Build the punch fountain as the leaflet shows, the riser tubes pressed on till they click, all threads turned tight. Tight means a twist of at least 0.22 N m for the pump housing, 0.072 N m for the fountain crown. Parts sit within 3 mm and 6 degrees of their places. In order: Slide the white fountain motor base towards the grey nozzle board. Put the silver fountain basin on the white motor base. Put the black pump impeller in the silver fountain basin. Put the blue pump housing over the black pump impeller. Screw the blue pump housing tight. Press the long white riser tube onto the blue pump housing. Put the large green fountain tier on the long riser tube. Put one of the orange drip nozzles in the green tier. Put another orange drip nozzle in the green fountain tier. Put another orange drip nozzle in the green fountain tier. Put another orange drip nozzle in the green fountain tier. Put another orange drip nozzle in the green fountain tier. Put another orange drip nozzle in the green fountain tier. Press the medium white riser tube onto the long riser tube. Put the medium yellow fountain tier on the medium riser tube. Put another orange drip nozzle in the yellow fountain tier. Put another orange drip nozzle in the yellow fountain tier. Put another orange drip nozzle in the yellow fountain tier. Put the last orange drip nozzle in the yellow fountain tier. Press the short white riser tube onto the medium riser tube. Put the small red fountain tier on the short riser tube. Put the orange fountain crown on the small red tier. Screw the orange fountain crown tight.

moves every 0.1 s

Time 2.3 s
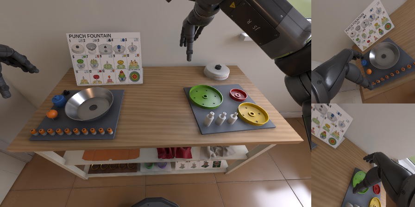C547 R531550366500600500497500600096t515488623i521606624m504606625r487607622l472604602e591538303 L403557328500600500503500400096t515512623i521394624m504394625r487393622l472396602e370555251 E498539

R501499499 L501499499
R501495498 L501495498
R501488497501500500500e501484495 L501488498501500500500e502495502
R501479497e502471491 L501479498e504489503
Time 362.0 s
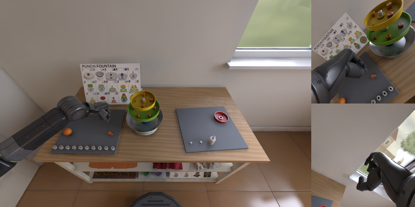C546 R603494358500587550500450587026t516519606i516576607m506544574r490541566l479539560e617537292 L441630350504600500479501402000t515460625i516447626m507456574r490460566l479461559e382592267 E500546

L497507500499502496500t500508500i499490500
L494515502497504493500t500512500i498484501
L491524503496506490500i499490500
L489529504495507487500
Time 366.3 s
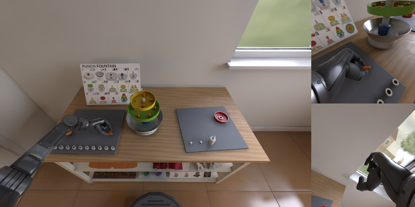C546 R603494358500587550500450587026t516519606i516576607m506544574r490541566l479539560e617537292 L431668354548585478459500409005t515468625i516440626m507456567r490459559l479460553e394605269 E500546

L500494499
hold
hold
hold
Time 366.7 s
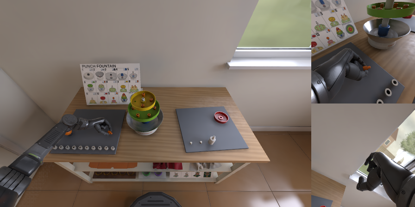C546 R603494358500587550500450587026t516519606i516576607m506544574r490541566l479539560e617537292 L431667353548585478459500409005t515468625i516440625m507456567r490459560l479459554e394605269 E500546

L504491501501500504500
L510481503503499509500
L516471505505499514500
L520467506506499517500
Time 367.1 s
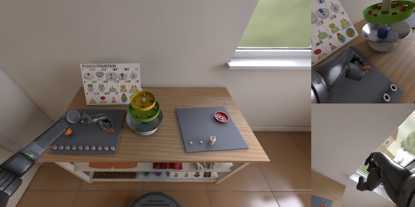C546 R603494358500587550500450587026t516519606i516576607m506544574r490541566l479539560e617537292 L436659355535592483460498409005t515468625i516440625m507456567r490459560l479459554e390601268 E500546

L522464507507498517500
L522465506507498517500
L521465506507498517500t501493498i500507498
L521464507507498518500t502492498i501508498m500500499l500500499
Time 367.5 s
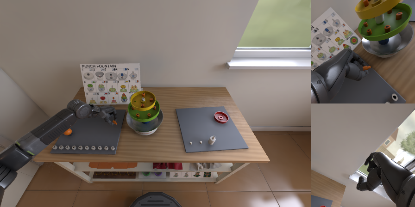C546 R603494358500587550500450587026t516519606i516576607m506544574r490541566l479539560e617537292 L443645359511599493463498407005t515468625i516440625m507456567r490459560l479459554e388596272 E500546

L521465507507498518500t502491498i501509498m500500498r500499499
L521465507507499518500t501490497m500500497r500499498l500499498
L521466507507499518500i501509497
L521466507507498518500m500499498r499499498l500499498
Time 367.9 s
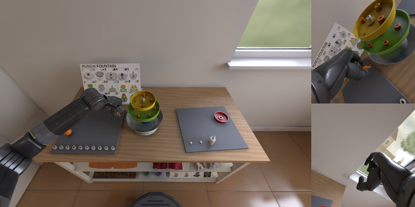C546 R603494358500587550500450587026t516519606i516576607m506544574r490541566l479539560e617537292 L451631363485599504465498406004t516467625i516441626m507456564r490458558l478458552e393594282 E500546

L521466507507498518500r499499498e524491532
L520466507507498518500e525488532
L521467506507498518500
L521469506507498518500
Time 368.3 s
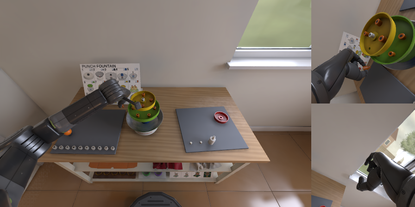C546 R603494358500587550500450587026t516519606i516576607m506544574r490541566l479539560e617537292 L459617366460591513469499405005t516467624i516440626m507455563r490457556l478458551e404590294 E500546

L521473507506498518500t501492498
L520478507506498519500t501495498i501506498m500501501r500500501l501501501
L520483507506499519500i501505499m500501502r500501502l501501502
L520488507506499518500t500495499m499501503r500501503
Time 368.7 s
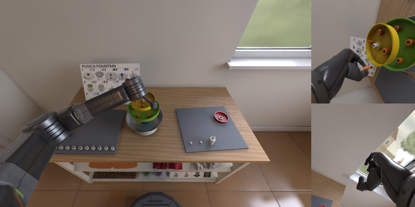C546 R603494358500587550500450587026t516519606i516576607m506544574r490541566l479539560e617537292 L467608370437575519471500404005t516468624i516440626m507456565r490458558l479459553e418585305 E500546

L519494507506498518500l500501502
L518499506505498517500m500500502
L516505505505498515500
L513510505504499513500
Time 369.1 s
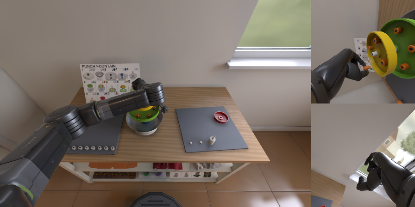C546 R602494358500587550500450587026t516519606i516576607m506544574r490541566l479539560e617537292 L474608373420557521474500403005t516468625i516440626m507456567r490458559l478460554e431583310 E500546

L507514503502500508500
L502515500501500503500
L499510499
L499504499
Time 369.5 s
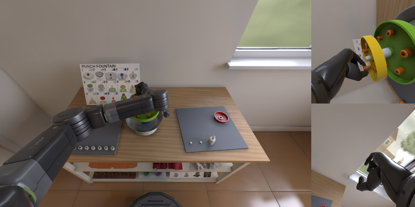C546 R602494358500587550500450587026t516519606i516576607m506544574r490541566l479539560e617537292 L475613373418552522474500403005t516468625i516440626m507456567r490458559l478460554e436585310 E500546

hold
Lm500500501r500500501l501500501
hold
hold
hold
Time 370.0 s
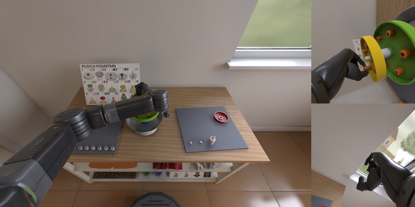C546 R602494358499587550500450587026t516519606i516576607m506544574r490541566l479539560e617537292 L475613373418552522474500403005t516468625i516440626m507456568r490458560l479460555e436585310 E500546

hold
hold
L498499498
hold
L498499499
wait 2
L500499499
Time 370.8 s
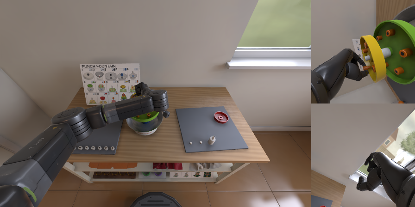C546 R602494358499587550500450587026t516519606i516576607m506544574r490541566l479539560e617537292 L475613373418552522474500403005t516468625i516440626m507456568r490458560l479460555e435585310 E500546

L501500498
L501501497
L501502496
L501502497
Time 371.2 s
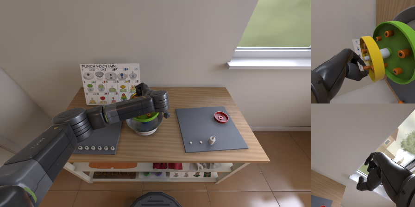C546 R602494358499587550500450587026t516519606i516576607m506544574r490541566l479539560e617537292 L476614373418552522474500403005t516468625i516440626m507456568r490458560l479460555e436586310 E500546

L500503498e502498501
L499504499
L499504499
L499505499
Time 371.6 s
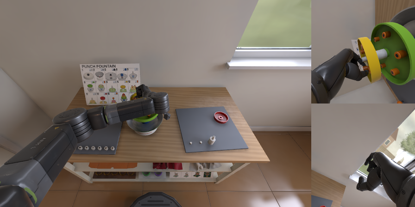C546 R602494358499587550500450587026t516519606i516576607m506544574r490541566l479539560e617538292 L476616372418552522474500403005t516468625i516440626m507456568r490458560l479460555e436586310 E500546

L499505499
L499504499
hold
hold
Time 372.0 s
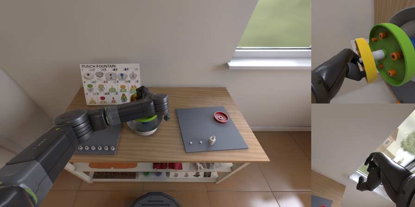C546 R602494358499587550500450587026t516519606i516576607m506544574r490541566l479539560e617537292 L476618372418552522474500403005t516468625i516440626m507456568r490458560l479460555e436587309 E500546

hold
Lt500497499i500503499
Lt500500499i500501500
Lt500501500i500499500
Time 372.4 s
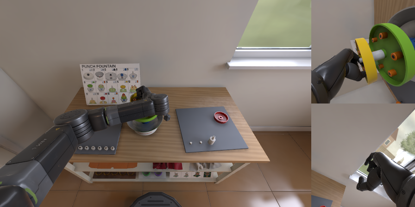C546 R602494358499587550500450587026t516519606i516576607m506544574r490541566l479539560e617537292 L476618373418552522474500403006t516469624i516440626m507456568r490458560l479460555e436587309 E500546

Lt500502500i500498500
Lt500502500i500497499
Lt500503500i500497500
Li499496500m500500502r500501501l500500501
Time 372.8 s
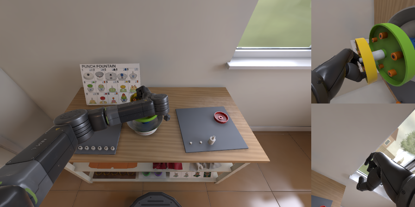C546 R602494358499587550500450587026t516519606i516576607m506544574r490541566l479539560e617537292 L476618373418552522474500403010t515472624i516437626m507456568r490458560l479460555e436587309 E500546

Lt500501500m500501503r500500502l500501502
L499494499t500499500m500501504r500500502l500501503
L499485499r500500502
L499475499i500501500m499500502r500500502
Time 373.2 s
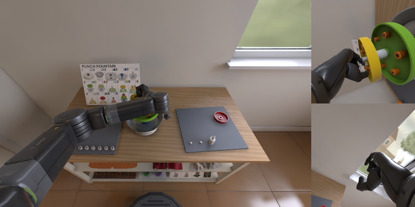C546 R602494358499587550500450587026t516519606i516576607m506544574r490541566l479539560e617537292 L476614373418553522474500403011t516471625i515434626m507457572r490459563l478461558e436586310 E500546

L499467499m499500502r500500502l501500502
L499467499r500500502
L499474499
L499485499r500501501
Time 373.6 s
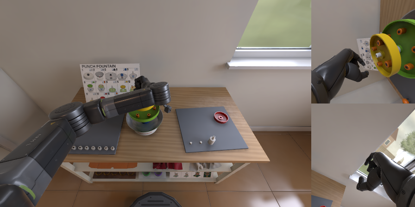C546 R602494358499587550500450587026t516519606i516576607m506544574r490541566l479539560e617537292 L476603373418553522474500403010t516471625i515435626m506457574r490459565l479461560e436581312 E500546

hold
Lr500501501
L499499499
hold
B502496500
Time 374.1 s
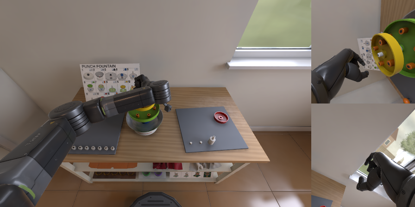C546 R602494358500587550500450587026t516519606i516576607m506544574r490541566l479539560e617537292 L476602373418553522474500403010t516471625i515435626m506457574r490460566l479461560e436580312 E500546

B508486500
B515473500
L504500502500500501500 B521462500
L506500502 B524456500
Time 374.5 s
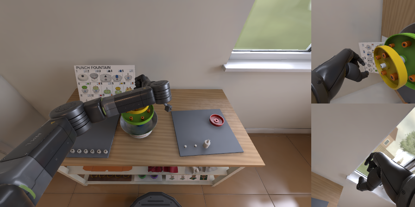C546 R603494358500587550500450587026t516519606i516576607m506544574r490541566l479539560e616538291 L477602373418552522474500403010t516471625i515435626m506457574r490460566l479461560e436580312 E500546

B523457500
B519465500
B513477500
hold
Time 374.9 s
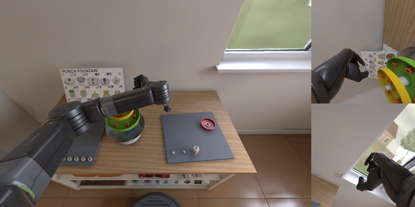C546 R601495357499587550500450587026t516519606i516576607m506544574r490541566l479539560e613537290 L474602372417552522474500403010t516471625i515435626m506457574r490460566l479461560e432580310 E500546

hold
hold
hold
hold
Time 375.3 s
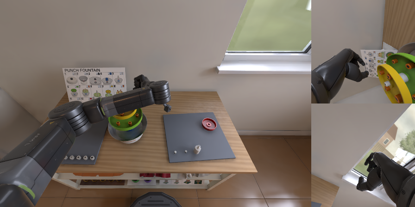C546 R602494357500587550500450587026t516519606i516576607m506544574r490541566l479539560e618537293 L476602373418552522474500403010t516471625i515435626m506457574r490460566l479461560e437580313 E500546

hold
hold
hold
hold
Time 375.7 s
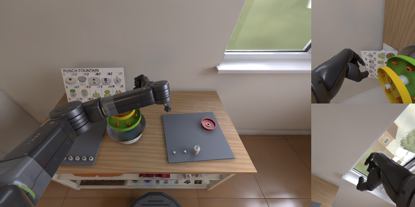C546 R602495358499587550500450587026t516519606i516576607m506544574r490541566l479539560e616537292 L476602372417552522474500403010t516471625i515435626m506457574r490460566l479461560e435580312 E500546

hold
hold
Lt499502500i500496500m500500502
Lt499512502i500485502m500501513
